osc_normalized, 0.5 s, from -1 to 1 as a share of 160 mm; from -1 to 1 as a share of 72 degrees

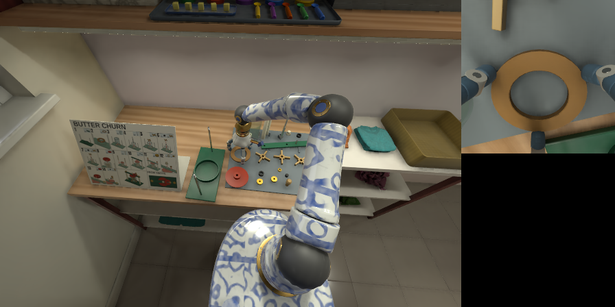R 533 141 22, -1 0 -100, -64 77 0, 99, tips 0 -56 147, 50 29 147, -51 29 147. Base. Camera 12 156 737, 58 4 -81, 7 -100 0

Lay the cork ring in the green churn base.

[-0.006, 0.000, 0.153, 0.000, 0.000, 0.000, -0.16, 0.000, 0.019, 0.000, -0.015, -0.014, -0.004, 0.018, -0.010, 0.003, 0.000, 0.000, 0.000]
